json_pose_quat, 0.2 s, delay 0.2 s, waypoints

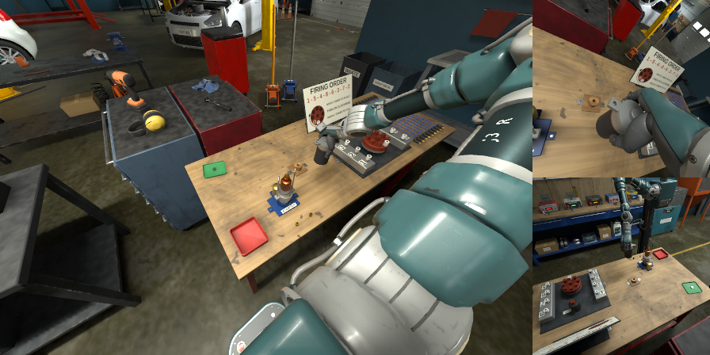R 394 -569 1077, 1 1 -100, 85 -52 1, 51, tips 14 16 124, 21 83 126, 4 82 126, -13 74 122, -27 76 109. Base. Head -38 50. Camera 113 -55 1553, 50 -39 -77, -62 -79 0
{"arm": {"position": [0.394, -0.569, 1.077], "rotation": [0.001, -0.872, -0.489, -0.007], "gripper": 0.051, "thumb": [0.014, 0.016, 0.124], "index": [0.021, 0.083, 0.126], "middle": [0.004, 0.082, 0.126], "ring": [-0.013, 0.074, 0.122], "little": [-0.027, 0.076, 0.109]}, "base": [0.000, 0.000, 0.000], "head": [-0.664, 0.874]}

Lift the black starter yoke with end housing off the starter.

{"arm": {"position": [0.389, -0.612, 0.984], "rotation": [0.002, -0.922, -0.387, -0.006], "gripper": 0.037, "thumb": [0.019, 0.062, 0.107], "index": [0.020, 0.050, 0.118], "middle": [0.005, 0.064, 0.121], "ring": [-0.013, 0.073, 0.122]}, "head": [-0.661, 0.873]}
